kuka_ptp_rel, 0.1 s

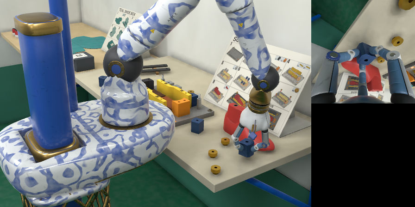R joints 48 37 12 120 14 29 -153, 392 -179 874, 9 24 -97, -23 95 22, 30, tips 0 -19 144, 23 11 146, -23 11 146. Torso joints 591. Base. Camera -402 -961 1487, 47 79 -40, 86 -51 -1

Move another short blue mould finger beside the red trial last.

PTP_REL {A1 -0.34, A2 1.66, A3 -0.43, A4 -1.56, A5 -0.42, A6 0.91, A7 0.39}
GRIP(15.3)
SET_index({index_x -0.1, index_y 1.2, index_z 0.0})
SET_middle({middle_x 1.0, middle_y 0.1, middle_z -1.0})
